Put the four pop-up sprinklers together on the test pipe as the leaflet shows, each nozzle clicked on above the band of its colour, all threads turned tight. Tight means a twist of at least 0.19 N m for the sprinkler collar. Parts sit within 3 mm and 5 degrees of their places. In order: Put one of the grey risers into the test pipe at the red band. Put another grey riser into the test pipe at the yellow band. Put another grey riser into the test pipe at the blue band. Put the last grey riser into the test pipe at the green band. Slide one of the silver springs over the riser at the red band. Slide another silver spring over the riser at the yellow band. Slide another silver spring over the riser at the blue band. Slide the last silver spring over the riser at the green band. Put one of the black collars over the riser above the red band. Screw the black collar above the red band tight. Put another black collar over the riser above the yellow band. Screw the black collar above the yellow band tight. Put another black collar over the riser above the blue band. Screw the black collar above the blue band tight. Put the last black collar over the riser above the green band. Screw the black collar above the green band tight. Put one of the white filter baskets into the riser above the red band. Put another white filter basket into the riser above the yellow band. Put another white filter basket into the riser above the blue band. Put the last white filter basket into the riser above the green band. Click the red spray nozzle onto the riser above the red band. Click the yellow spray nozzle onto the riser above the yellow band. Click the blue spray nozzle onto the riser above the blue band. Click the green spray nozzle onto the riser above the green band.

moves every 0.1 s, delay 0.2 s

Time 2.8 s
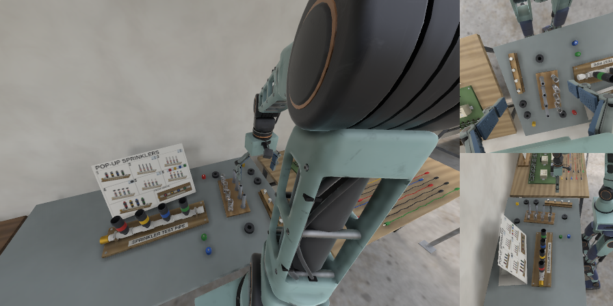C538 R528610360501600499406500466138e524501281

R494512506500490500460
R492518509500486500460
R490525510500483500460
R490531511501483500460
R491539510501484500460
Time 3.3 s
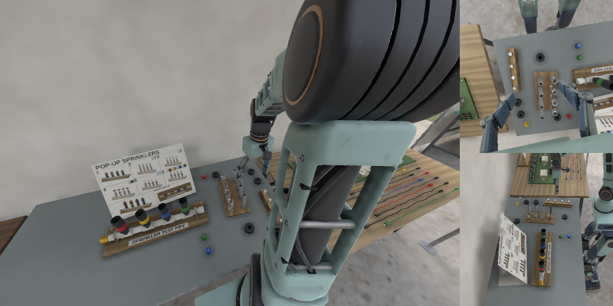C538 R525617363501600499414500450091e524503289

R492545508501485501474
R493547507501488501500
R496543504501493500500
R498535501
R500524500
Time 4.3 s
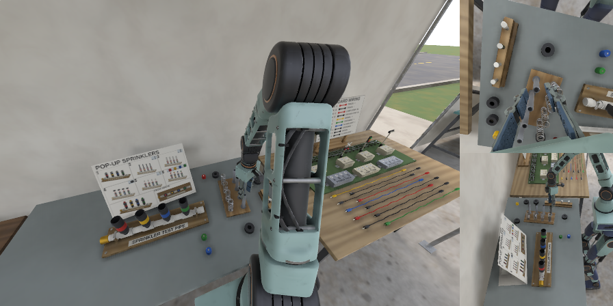C538 R520650368500600500431500427043e526512312

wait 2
R499504501
R499508502
R499512502
R499514501
R499512501
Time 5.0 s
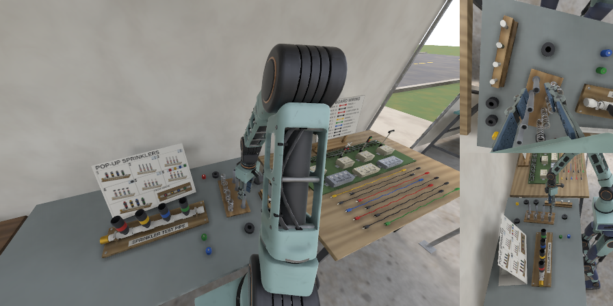C538 R520652369500600500431500428043e525513314

R499508500
R500503500
hold
hold
R500500500500499500470
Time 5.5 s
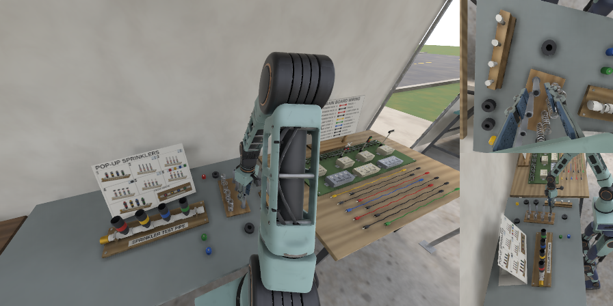C538 R520656369500600500431500428043e525515317

hold
R500500500500500500500
hold
hold
hold
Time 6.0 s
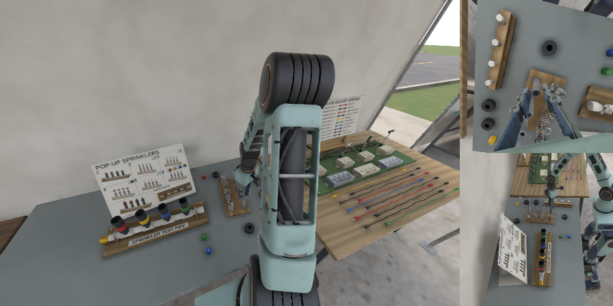C538 R520656369500600500432500427018e525515317

hold
R500500500500500500494
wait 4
R500493500
R500483500
R498468499
R495457498
R486452496
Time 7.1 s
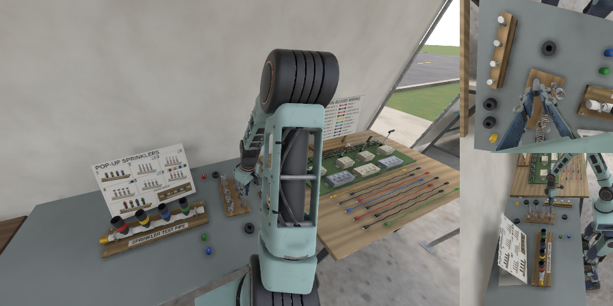C538 R520651369500600500432500427018e525511311

R476455493
R465465490
R456474488
R450481487
R449485486
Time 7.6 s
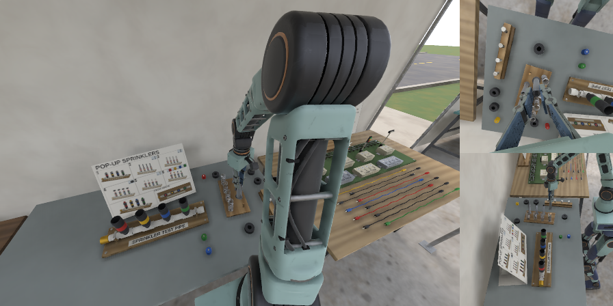C538 R507628365500600500431501427018e521505295

R449486486
R448486486
R448487486
R448488485
R448489486
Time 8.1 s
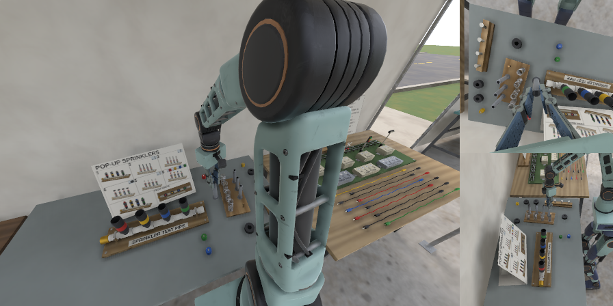C538 R482620359501600500431501427018e516504292

R449490486
R449492486
R447493486
R448495486
R447496485
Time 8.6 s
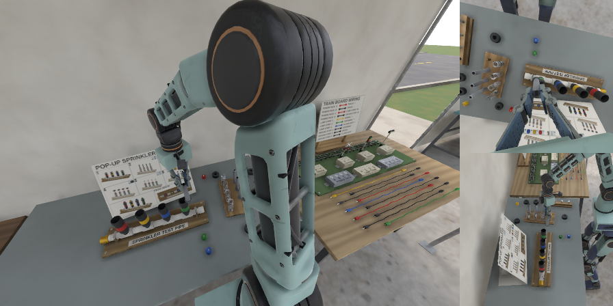C538 R450614350501600500431501427018e506506296

R448498486
R447500486
R447501485
R448501485
R447500486
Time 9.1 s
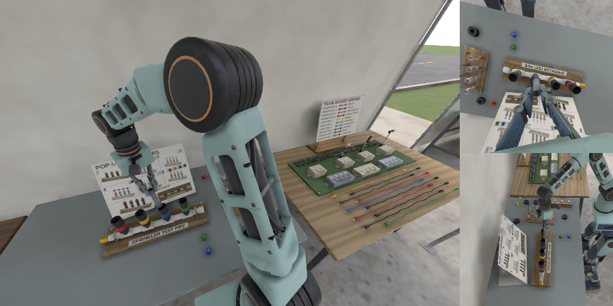C538 R421613342501600500431501427018e491514302

R448501487
R450501486499500501500
R454502487
R465506491
R479511495
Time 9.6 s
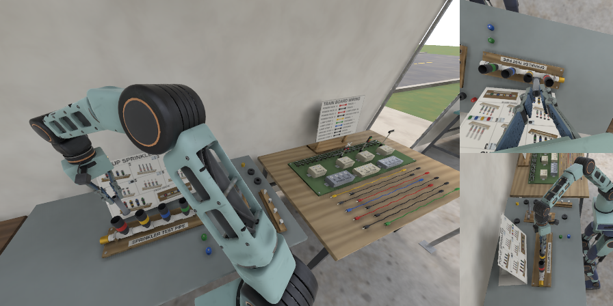C538 R395613335501600500431501428018e475524305

R491509498
R498505500
R501503500500499501500
R500501500
hold
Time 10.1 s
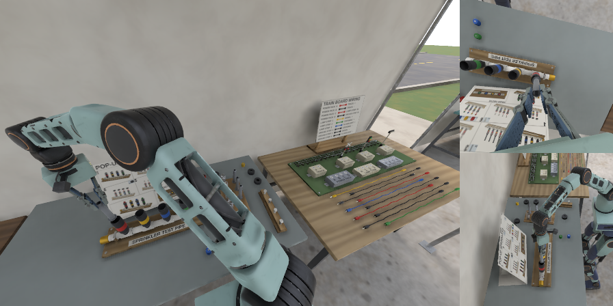C538 R384618332500600500431500427018e467531305

hold
hold
R500503500
R500506501
R500507501
R500507502
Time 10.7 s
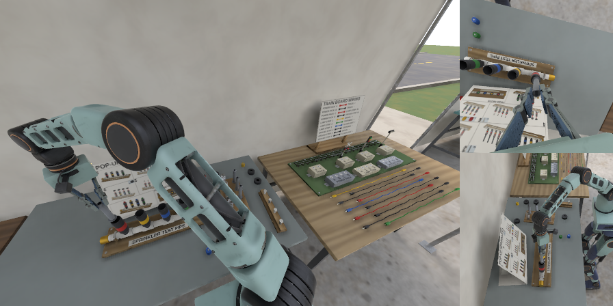C538 R384619332500600500432500427018e467531306

R500508502
R500509501500501500500
R500511500
R500514500
R500523500
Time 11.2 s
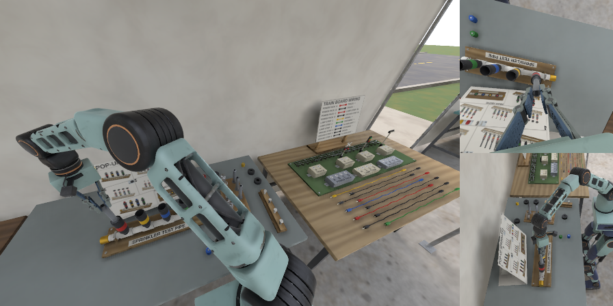C538 R384624333500600500431500428018e466533306

R500531500
R499535500
R499532500e495511507
R500525500e497509507
R500515501
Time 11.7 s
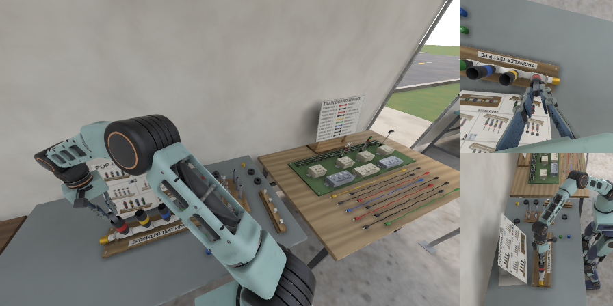C538 R384640333501600500431500427018e463538309

R501507500
hold
hold
hold
R500500500500500500524
